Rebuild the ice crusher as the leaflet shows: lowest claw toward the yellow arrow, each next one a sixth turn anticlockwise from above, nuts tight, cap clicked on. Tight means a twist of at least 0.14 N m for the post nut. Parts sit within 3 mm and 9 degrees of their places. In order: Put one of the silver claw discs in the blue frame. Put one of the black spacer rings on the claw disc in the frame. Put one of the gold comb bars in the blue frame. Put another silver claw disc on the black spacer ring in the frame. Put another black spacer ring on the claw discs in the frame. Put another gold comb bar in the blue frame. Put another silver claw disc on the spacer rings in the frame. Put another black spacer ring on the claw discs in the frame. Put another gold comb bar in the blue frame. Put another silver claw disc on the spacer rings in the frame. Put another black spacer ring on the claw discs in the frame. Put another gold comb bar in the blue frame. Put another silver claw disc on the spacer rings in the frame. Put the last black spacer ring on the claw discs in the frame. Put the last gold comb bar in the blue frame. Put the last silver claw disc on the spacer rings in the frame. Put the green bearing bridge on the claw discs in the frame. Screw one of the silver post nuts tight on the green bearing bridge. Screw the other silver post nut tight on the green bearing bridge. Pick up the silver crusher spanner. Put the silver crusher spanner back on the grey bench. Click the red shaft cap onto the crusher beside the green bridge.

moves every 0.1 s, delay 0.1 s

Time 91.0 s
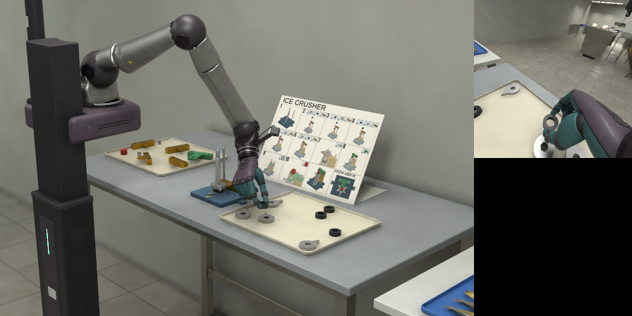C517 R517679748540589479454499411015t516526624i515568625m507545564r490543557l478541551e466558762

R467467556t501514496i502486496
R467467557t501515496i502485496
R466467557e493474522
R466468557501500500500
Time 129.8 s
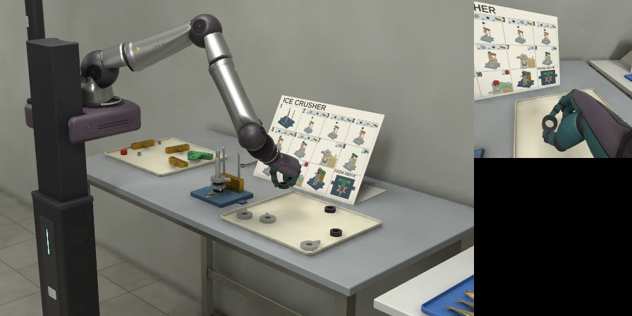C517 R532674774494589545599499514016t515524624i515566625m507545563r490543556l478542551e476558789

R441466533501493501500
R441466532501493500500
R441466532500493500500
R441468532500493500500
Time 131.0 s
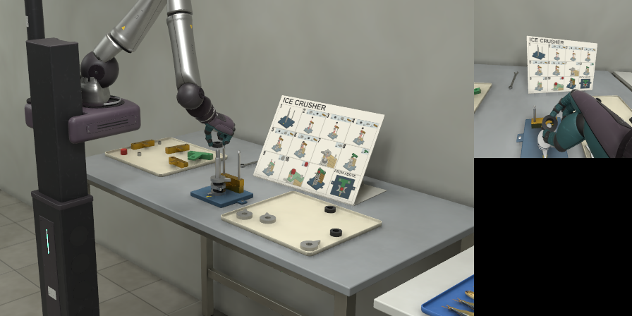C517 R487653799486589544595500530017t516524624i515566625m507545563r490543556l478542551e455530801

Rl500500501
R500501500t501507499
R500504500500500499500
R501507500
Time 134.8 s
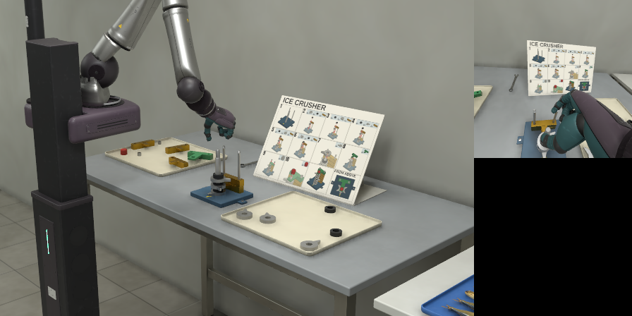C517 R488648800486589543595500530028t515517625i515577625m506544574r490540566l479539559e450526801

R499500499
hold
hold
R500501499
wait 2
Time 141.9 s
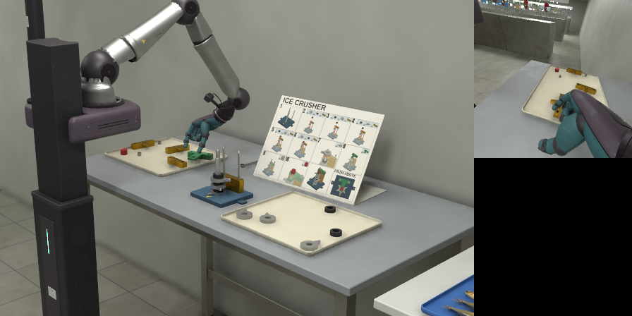C517 R465673859463588470436499577052t515501624i515591626m506544574r490540566l479539559e459555847

Rt500498500i500504500
hold
R499499499t500493500i500507500
R499496499t500488499i500512498
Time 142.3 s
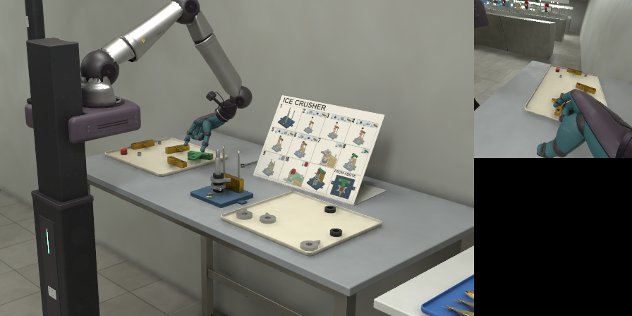C517 R465673859463587469436500577056t515498624i515595626m506543574r490540566l479539559e459555847

R499494499
R500493499
R500493499
hold
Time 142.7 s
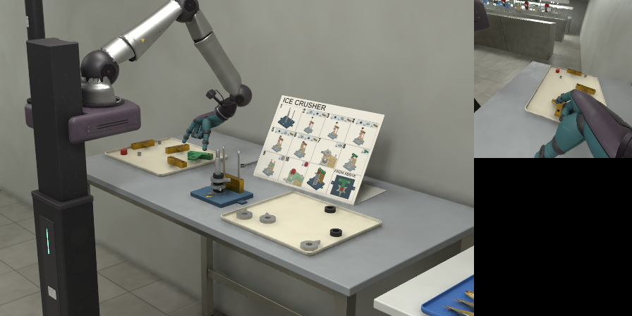C517 R465671858463587469436500577071t515488623i515605624m506543574r490540566l479539559e459554847

hold
hold
hold
hold
hold
R499500499
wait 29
R499500500
R495503506
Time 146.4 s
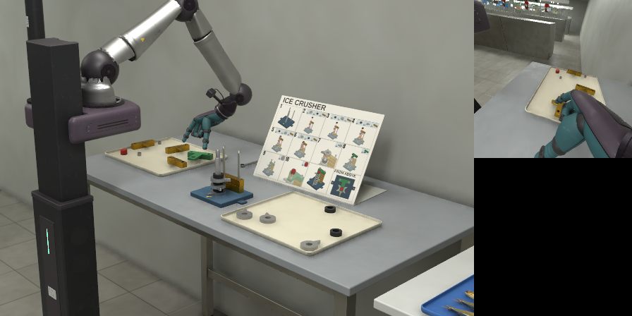C517 R465671859463587469436500577072t515488623i515605624m506543574r490540566l479539559e458553847

R489507514
R480513525
R474517534
R468521542
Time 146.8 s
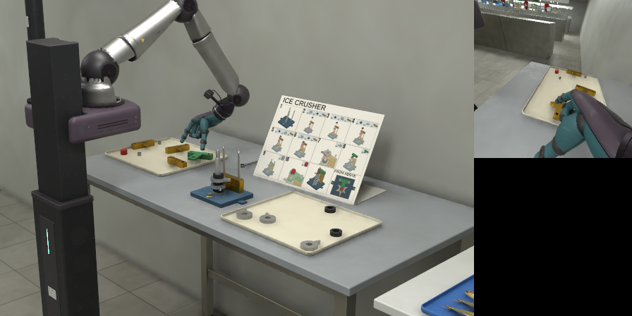C517 R461674865463587469436500577072t515488623i515605624m506543574r490540566l479539559e456556851

R467522544e490515521
R470519539
R477515530
R486508517
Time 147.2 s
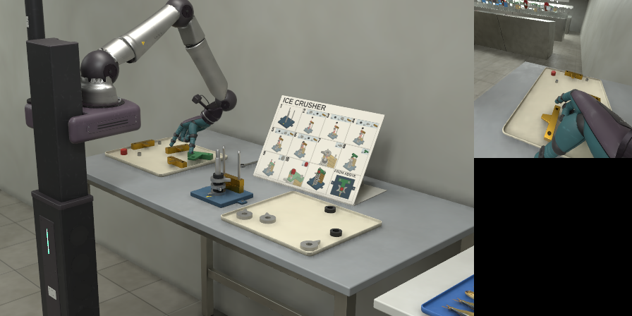C517 R450681880463587469436500577072t515488623i515605624m506543574r490540566l479539559e453561859

R494504507
hold
hold
R500499499
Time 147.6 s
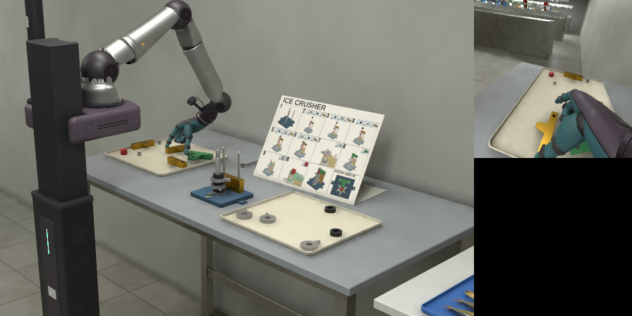C517 R448683883463587469436500577072t515488623i515605624m506543574r490540566l479539559e452562860

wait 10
R500508499
R500517500
R499524500
R499523499
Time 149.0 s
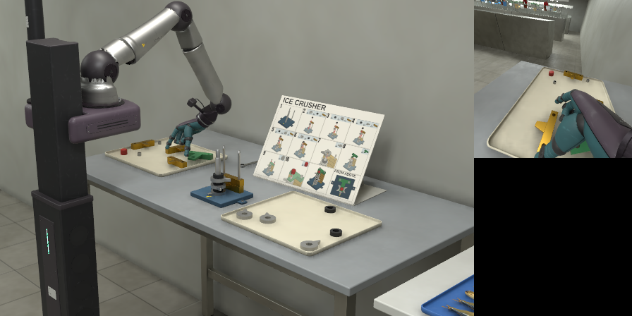C517 R448687883463587469436500577072t515488623i515605624m506543574r490540566l479539559e453566861

R499518499
R500512498
R500506499
hold
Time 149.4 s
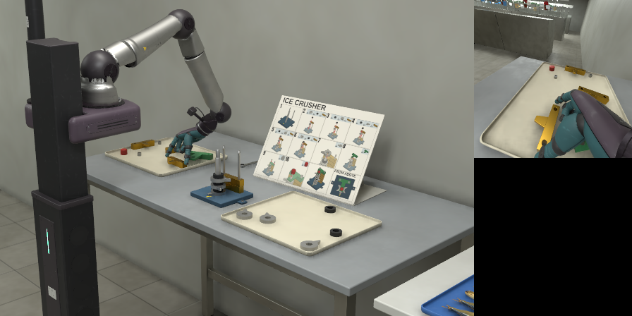C517 R448693883463587469436500577072t515488623i515605624m506543574r490540566l479539559e455570862

hold
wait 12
Rt500510502i500489502
hold
Rt500505501i500491501
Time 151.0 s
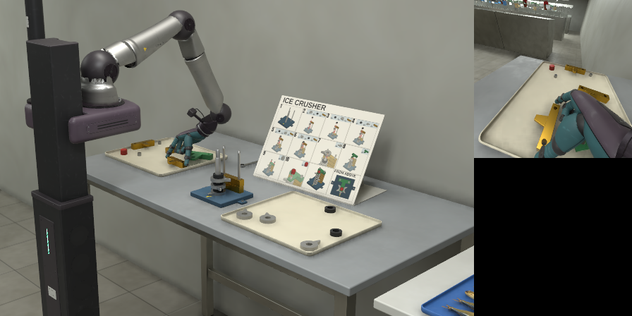C517 R448693883463587469436500577066t515491624i515600625m506543574r490540566l479539559e455570862

Rt500508502i500492502
Rt500520503i500481503m500500497r500501498l500500498
Rt501533503i502470502r500500497
Rt501535502i502467501m500500497r500500497l501500497
Ri502467501m500500497r500500497
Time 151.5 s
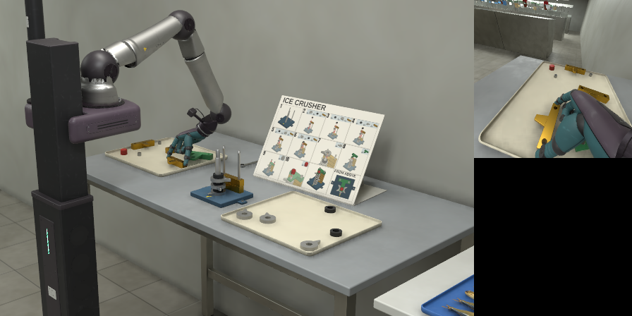C517 R448693883463587469436500577063t515493624i515599625m506544572r490540564l479539558e455570862

Rm500500497r500500497l501501498
Rm500500497r500500497l500500498
Rm500500497r500500497l500500498
hold
R500495499m500500497r500501497l500501498
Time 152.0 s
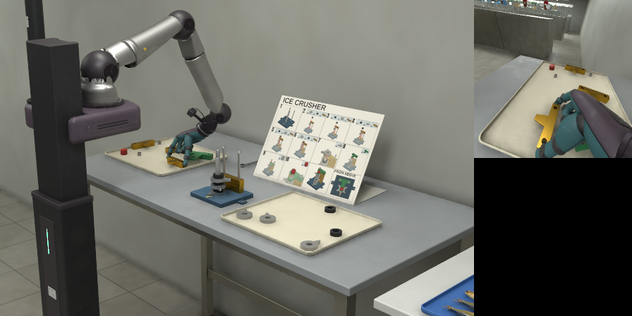C517 R448693883463587469436500577063t516493624i515599625m506544567r490540559l479540554e455570862

R500486499
R502472495m500500497l500501498
R506459490e495467488
R514454478m500501498r500501499l500501499e498464482
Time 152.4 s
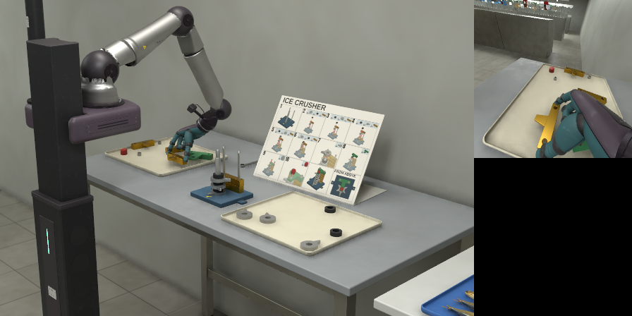C517 R448685882463587469436500577063t514493624i515599625m506544564r490541557l478541552e453564860

R525459463500499500500e504470477
R533467451e509478475
R536472446r499501499e512483474
R537473445500499500500e512486474
